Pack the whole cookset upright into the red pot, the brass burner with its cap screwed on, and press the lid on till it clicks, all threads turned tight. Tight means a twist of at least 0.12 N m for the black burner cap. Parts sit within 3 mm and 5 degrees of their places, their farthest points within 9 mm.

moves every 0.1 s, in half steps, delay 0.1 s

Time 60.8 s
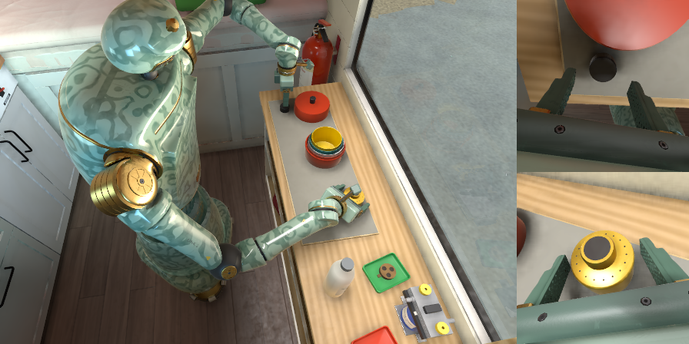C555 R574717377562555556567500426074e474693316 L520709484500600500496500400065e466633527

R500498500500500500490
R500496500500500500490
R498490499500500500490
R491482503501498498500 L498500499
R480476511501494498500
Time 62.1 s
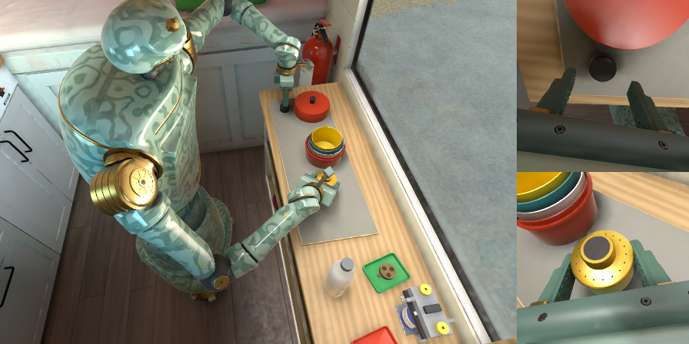C555 R551711391546555570584499446064e468694309 L520709484500600500496500400065e466633527

R434512536502478501500e483512501
R450518527500484500500e487508502
R468520517500488500500e491506501
R483518507
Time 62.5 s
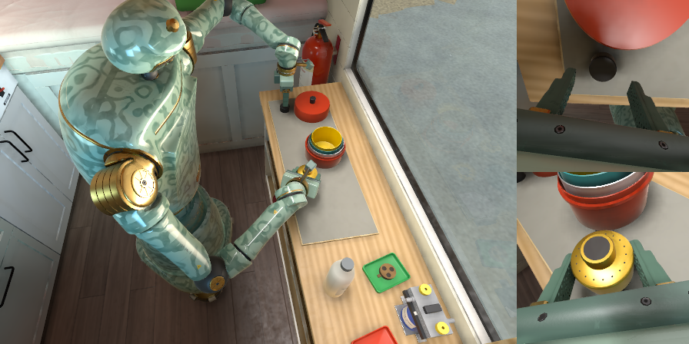C555 R537714399534555576592499460064e465697309 L520709484500600500496500400065e466633527

R493514504
R498508501
hold
hold
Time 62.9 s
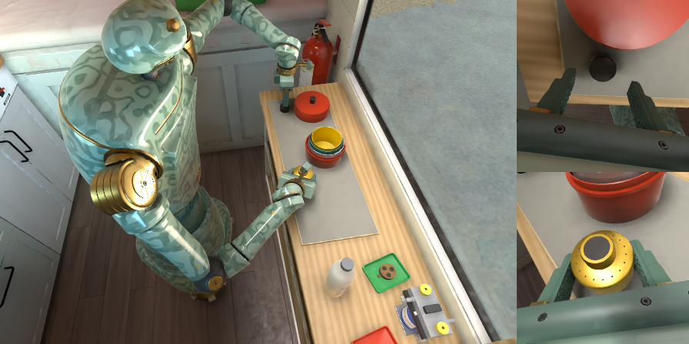C555 R535717400532555578593500462064e464697309 L520709484500600500496500400065e466633527

hold
R498502499500500500522
hold
hold
hold
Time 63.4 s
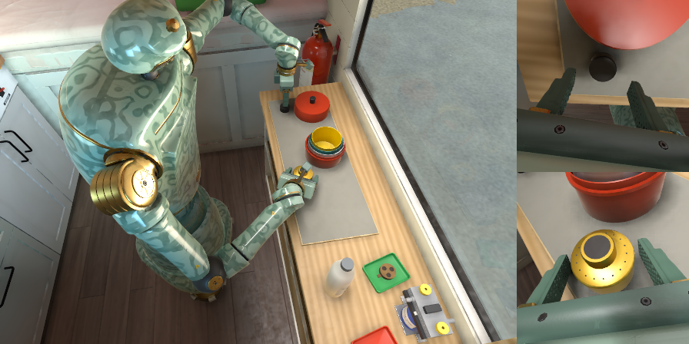C555 R535718400531555578593500462086e463697309 L520709484500600500496500400065e466633527

R500498500502500499500 L498502499
R501498498505500497500 L498506499
R499496498512500495500 L500512500
R497494497521498492500 L500520500
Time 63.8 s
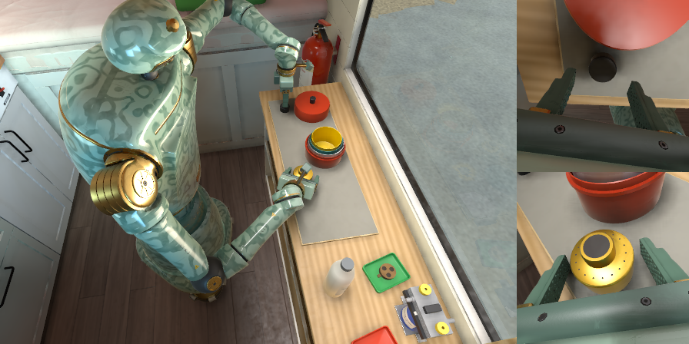C555 R535718400532552579593500463086e463698309 L520710484500600500496500400065e466634527

R497492495528500490500 L498528499
R497490495531500488500 L498532499
R499490496526500489500 L500532500
R501494496517500493500 L500532500
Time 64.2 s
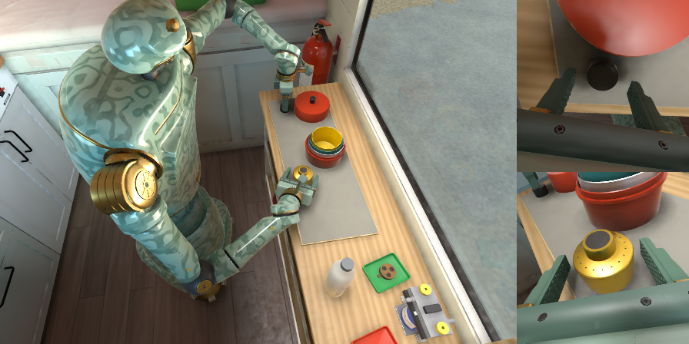C555 R534716399535533588593500463086e456701309 L520716484499600500496500400065e467635526

R498496499509500497500 L500524500
R498498499 L499516502
L499508502
hold
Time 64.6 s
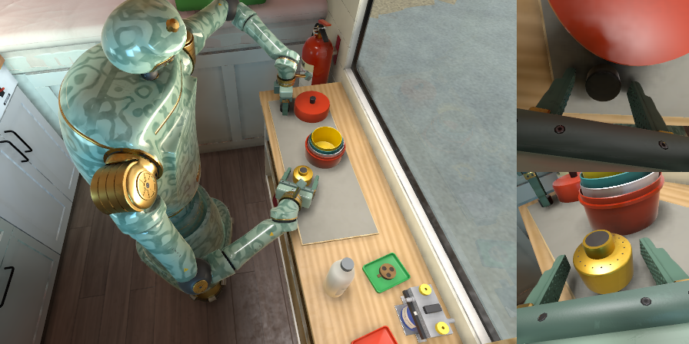C555 R534715399536526590593500463086e454702310 L520721484499600500496500400065e469637525

hold
hold
R498500499500500500460 L499498498500500500460
R500500500500500500460 L498498499500500500460
R500498500500500500460 L500498500500500500460
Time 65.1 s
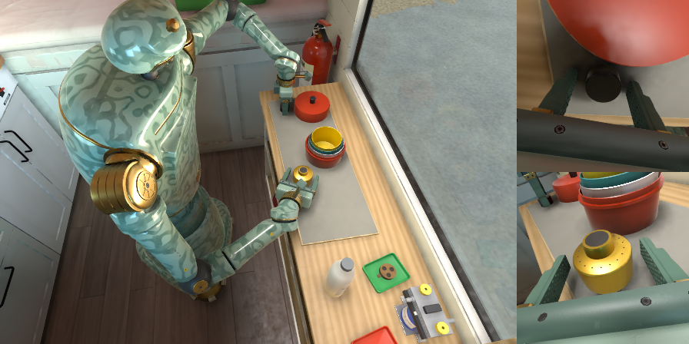C555 R534716399536526590593500463086e454702309 L520721484500600500496500400046e469637525

L500500500500500500490
L500500500500500500490
R498500499 L498498499500500500490
R498500499500500500460
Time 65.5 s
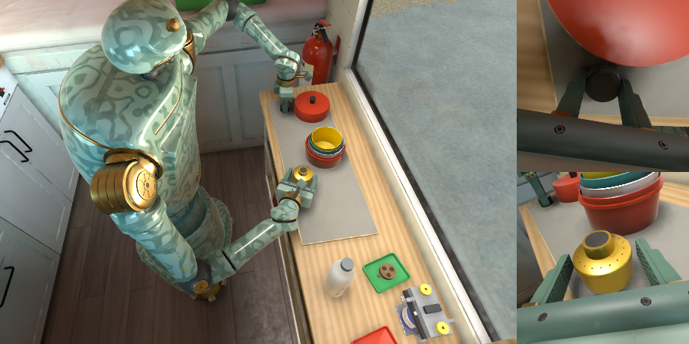C555 R534715399535526590593500463065e454702309 L520721484499600500496500400039e469637525

R498500499500500500490
R498500499500500500490 L500496500
R498500499500500500490 L501488498
L500472492500498500500
